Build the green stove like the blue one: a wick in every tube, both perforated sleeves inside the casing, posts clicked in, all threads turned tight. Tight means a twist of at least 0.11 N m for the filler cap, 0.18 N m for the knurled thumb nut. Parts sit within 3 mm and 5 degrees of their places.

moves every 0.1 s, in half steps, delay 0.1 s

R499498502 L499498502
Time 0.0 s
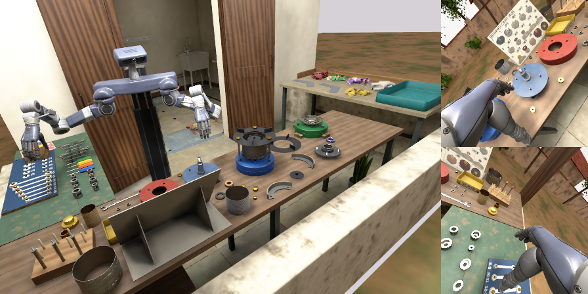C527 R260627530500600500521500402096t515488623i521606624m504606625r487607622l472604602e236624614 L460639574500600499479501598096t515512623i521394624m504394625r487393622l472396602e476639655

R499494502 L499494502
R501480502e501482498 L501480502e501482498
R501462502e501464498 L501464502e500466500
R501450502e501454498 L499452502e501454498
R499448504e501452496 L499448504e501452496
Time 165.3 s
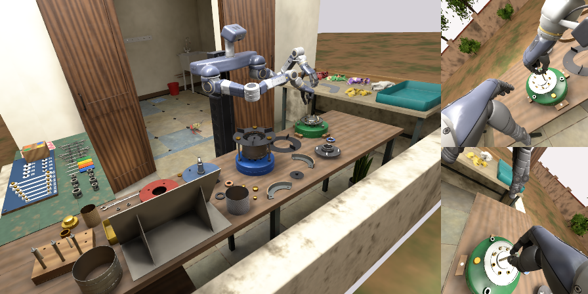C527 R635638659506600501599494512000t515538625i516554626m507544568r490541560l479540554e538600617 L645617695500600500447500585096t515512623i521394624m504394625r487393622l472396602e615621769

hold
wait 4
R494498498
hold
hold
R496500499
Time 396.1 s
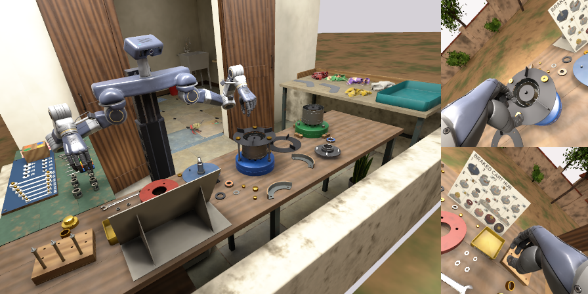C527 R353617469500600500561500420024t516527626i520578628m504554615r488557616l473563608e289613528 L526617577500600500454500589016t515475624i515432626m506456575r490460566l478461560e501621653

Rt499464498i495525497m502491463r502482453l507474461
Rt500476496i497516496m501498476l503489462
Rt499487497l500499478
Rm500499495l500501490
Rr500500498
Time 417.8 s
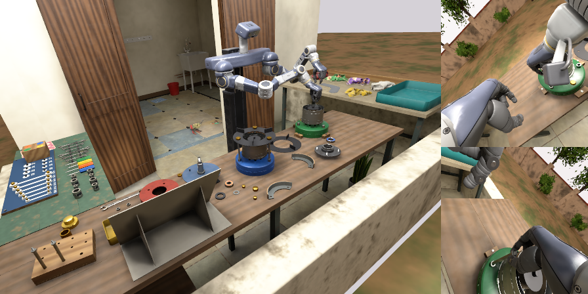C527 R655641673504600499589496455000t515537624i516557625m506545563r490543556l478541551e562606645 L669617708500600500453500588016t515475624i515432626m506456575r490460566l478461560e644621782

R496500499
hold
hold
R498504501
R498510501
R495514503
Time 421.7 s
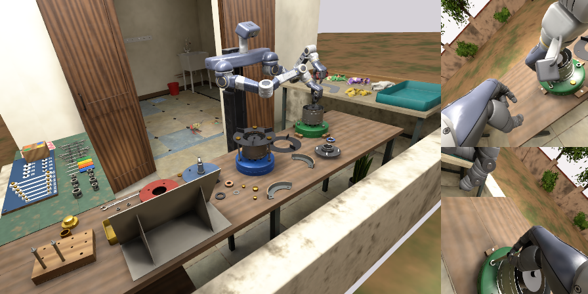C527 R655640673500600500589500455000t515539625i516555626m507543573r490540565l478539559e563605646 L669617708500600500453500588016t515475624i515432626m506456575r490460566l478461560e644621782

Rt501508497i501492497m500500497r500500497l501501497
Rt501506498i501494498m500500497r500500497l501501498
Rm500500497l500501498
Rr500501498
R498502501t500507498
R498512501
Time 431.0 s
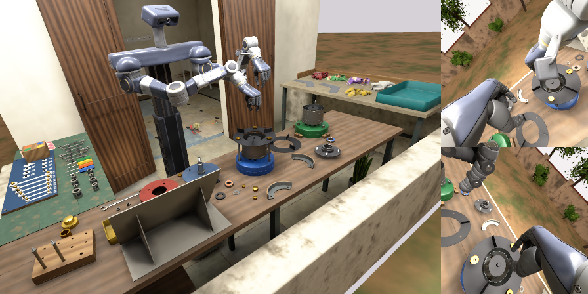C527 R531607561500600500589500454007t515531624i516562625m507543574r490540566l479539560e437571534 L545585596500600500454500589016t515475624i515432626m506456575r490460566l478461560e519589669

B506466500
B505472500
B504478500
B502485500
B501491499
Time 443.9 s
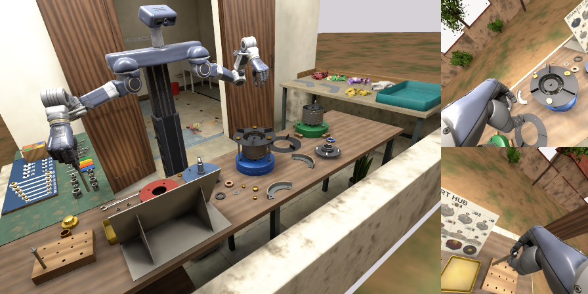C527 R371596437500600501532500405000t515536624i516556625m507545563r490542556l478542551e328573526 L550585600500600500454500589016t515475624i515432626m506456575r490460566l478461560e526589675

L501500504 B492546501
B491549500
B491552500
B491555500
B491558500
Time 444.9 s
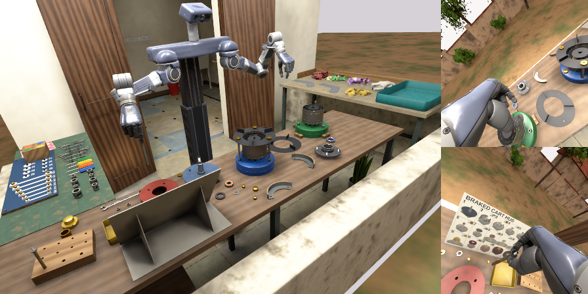C527 R418596479500600500532500405000t515536624i516556625m507545563r490542556l478542551e375573567 L596585642500600500454500589016t515475624i515432626m506456575r490460566l478461560e572589717

B488570500
B488570500
B488571501
B488573501
B488573500
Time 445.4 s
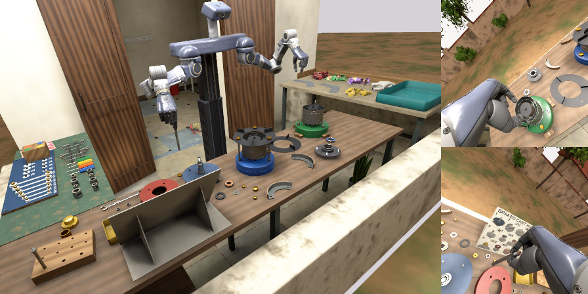C527 R448596505500600500532500405000t515536624i516556625m507545563r490542556l478542551e405573593 L626585669500600500454500589016t515475624i515432626m506456575r490460566l478461560e601589744

B488573500
B488573500
B487573501
B487572501
B488571500
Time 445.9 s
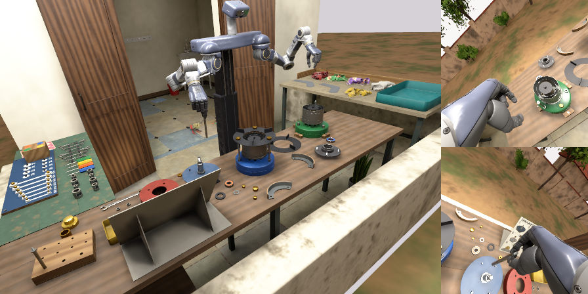C527 R479596532500600500532500405000t515536624i516556625m507545563r490542556l478542551e435573620 L656585696500600500454500589016t515475624i515432626m506456575r490460566l478461560e631589771

B489570500
B489569500
B489568501
B489566500
B489563500
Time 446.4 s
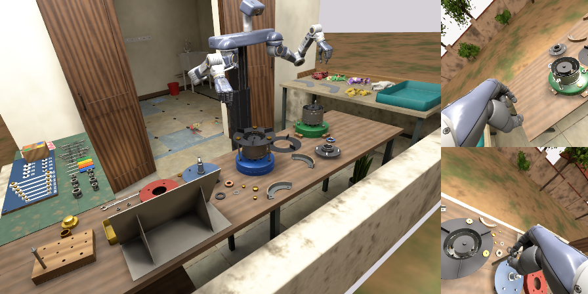C527 R507596557500600500532500405000t515536624i516556625m507545563r490542556l478542551e463573645 L685585721500600500454500589016t515475624i515432626m506456575r490460566l478461560e660589796

B489561500
B490559501
B491557501
B491553500
B491550500
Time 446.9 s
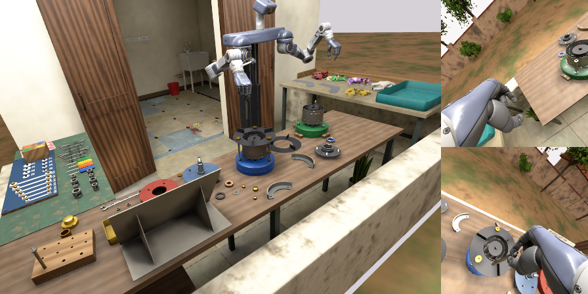C527 R531595579500600500532500405000t515536624i516556625m507545563r490542556l478542551e487573667 L708585743500600500453500589016t515475624i515432626m506456575r490460566l478461560e683589818

B492547500
Rt503510497r500501500 B493544500
B493540500
B494537501
B495533501
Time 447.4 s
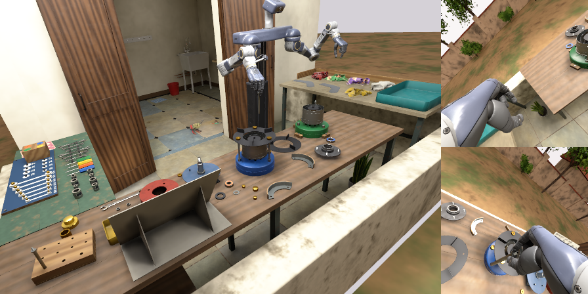C527 R549595595500600500532500405000t516536624i516556625m507545563r490543556l478542551e505573683 L726585760500600500453500588016t515475624i515432626m506456575r490460566l478461560e701589834

B495529500
B496525500
B497521500
B497516500
B497512500
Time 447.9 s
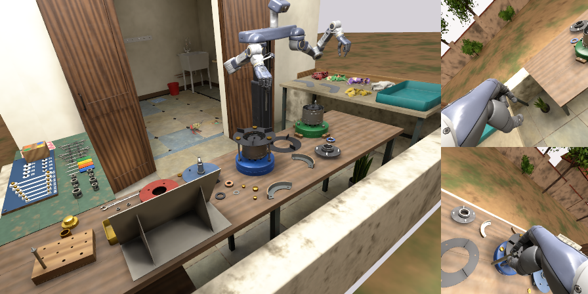C527 R559595604500600500533500405000t516536624i516556625m507545563r490543556l478542551e515573692 L736585768500600500453500588016t515475624i515432626m506456575r490460566l478461560e710589843

B499508500
B500504500
hold
hold
hold
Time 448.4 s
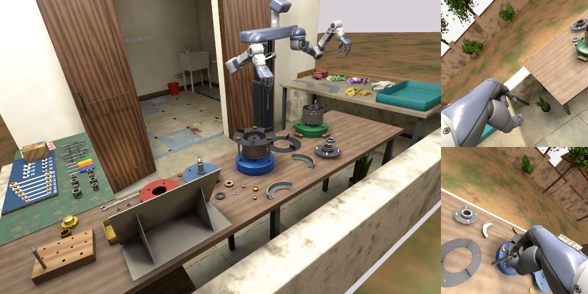C527 R560596605500600500533500405000t516536624i516556625m507545563r490543556l478542551e516573693 L737585769500600500453500588016t515475624i515432626m506456575r490460566l478461560e712589844

hold
hold
hold
R499498502t501510497
hold
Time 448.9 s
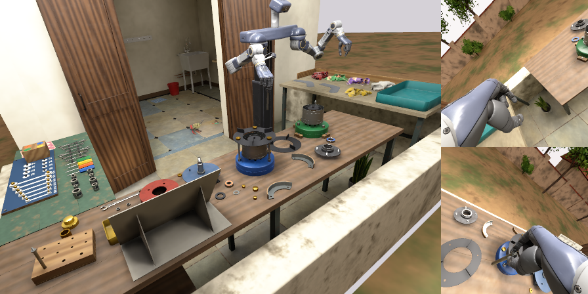C527 R560596605500600500533500405000t516536624i516556625m507545563r490543556l478542551e516573693 L737585770500600500453500588016t515475624i515432626m506456575r490460566l478461560e712589844

hold
R526508511500506500500
R555520519498512499500
R580530526498518499500
R594532529498522501500e526510480
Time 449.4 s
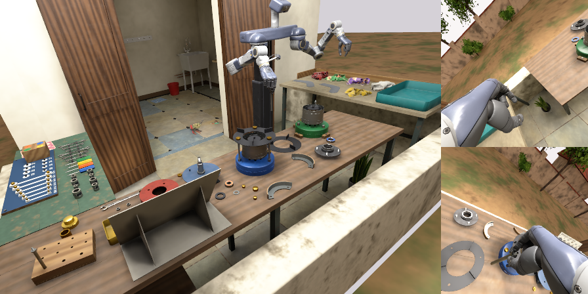C527 R570600608500600500525500403000t516536624i516556625m507545563r490543556l478542551e518575692 L737585770500600500453500588016t515475624i515432626m506456575r490460566l478461560e712589844

R599530531498522501500e534504472
R601526531498522499500e544504466
R601520531498522499500e556502461
R601512531498524499500e567498458
R603506532498524499500e576490456
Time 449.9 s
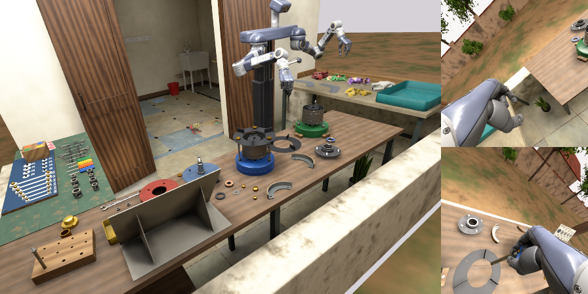C527 R598607615499600498504498400000t516536624i516556625m507545563r490543556l478542551e531576683 L737585770500600500453500588016t515475624i515432626m506456575r490460566l478461560e712589844

R603504532498522499500
R603506532498522499500
R601514531500524500500
R598526530498524499500e606500476
R594540529498524499500e603502486
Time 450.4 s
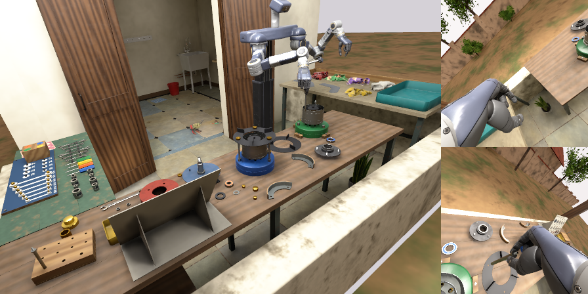C527 R626611624499600496482496402000t516536624i516556625m507545563r490543556l478542551e557575674 L737585770500600500453500588016t515475624i515432626m506456575r490460566l478461560e712589845

R586552525498524499500
R580562526498524499500
R576568524498522499500
R572566523498520499500
R559556518498518499500
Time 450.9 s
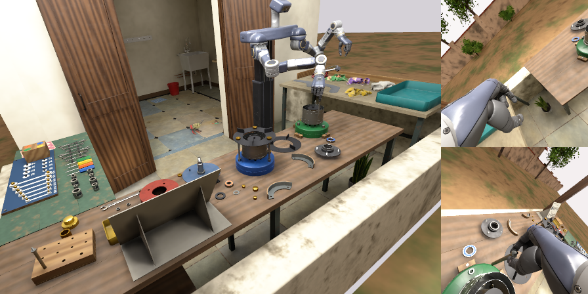C527 R649628630497600495461495408000t516536624i516556625m507545563r490543556l478542551e583581676 L737585770500600500453500588016t515475624i515432626m506456575r490460566l478461560e712589845

R544542514498514499500
R523520508
R505506503498502499500
hold
hold
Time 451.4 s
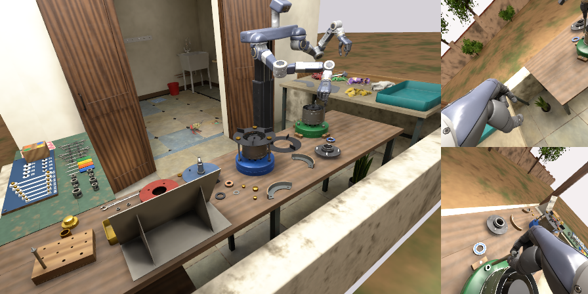C527 R655634632497600494455493411000t516536624i516556625m507545563r490543556l478542551e592583679 L737585770500600500453500588016t515475624i515432626m506456575r490460566l478461560e712589845

hold
R498498501
hold
hold
R496498501
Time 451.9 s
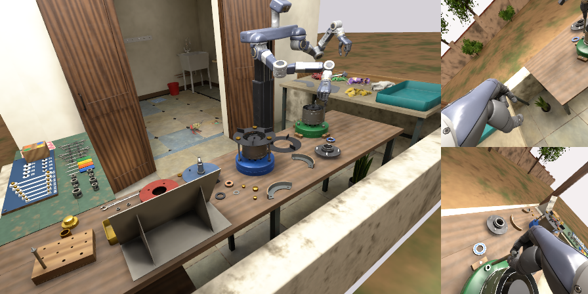C527 R655634632497600494455493411000t516536624i516556625m507545563r490543556l478542551e592583679 L737585770500600500453500588016t515475624i515432626m506456575r490460566l478461560e712589845

R494498500
Rt500509497
hold
hold
R504514507502500499500e510498503
R510526511
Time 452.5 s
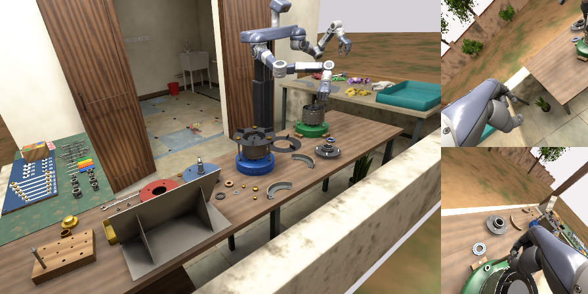C527 R655634632497600494455494411000t515536624i516556625m507545563r490543556l478542551e592583679 L737585770500600500453500588016t515475624i515432626m506456575r490460566l478461560e712589845

R506520508502500501500
R501508504
hold
hold
hold
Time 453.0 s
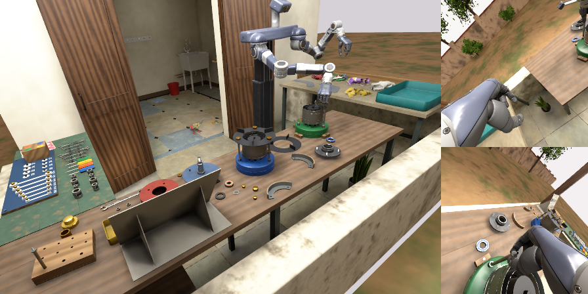C527 R657638633497600496455495411000t515536624i516556625m507545563r490543556l478542551e594584680 L737585770500600500453500588016t515475624i515432626m506456575r490460566l478461560e712589845

hold
hold
hold
R496502499
R497508497
R495510497t502509497
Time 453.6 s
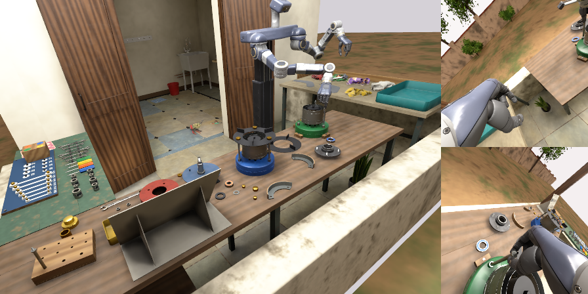C527 R657638633497600496455495411000t515536624i516556625m507545563r490543556l478542551e594584680 L737585770500600500453500588016t515475624i515432626m506456575r490460566l478461560e712589845

R492510498
R492510500
R494508500
hold
hold
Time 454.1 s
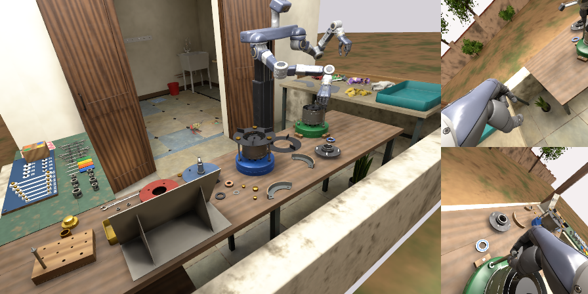C527 R656641632497600496455495411000t515536624i516556625m507545563r490543556l478542551e594585681 L737585770500600500453500588016t515475624i515432626m506456575r490460566l478461560e712589845

hold
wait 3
R496494501
R497488503
R501488504
R503494505
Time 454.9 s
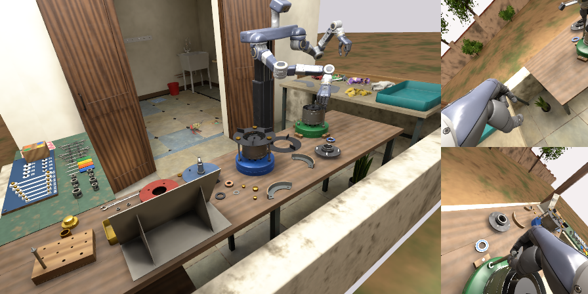C527 R656639632497600496455495411000t515536624i516556625m507545563r490543556l478542551e594585680 L737585770500600500453500588016t515475624i515432626m506456575r490460566l478461560e712589845

R501500504
R498506501
R496510501
R496508501
hold
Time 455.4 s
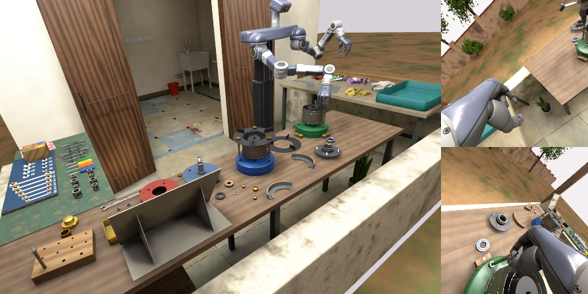C527 R657641633497600496455495411000t515536624i516556625m507545563r490543556l478542551e594585681 L737585770500600500453500588016t515475624i515432626m506456575r490460566l478461560e712589845

hold
hold
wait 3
R498506499
R498512501
R498514501
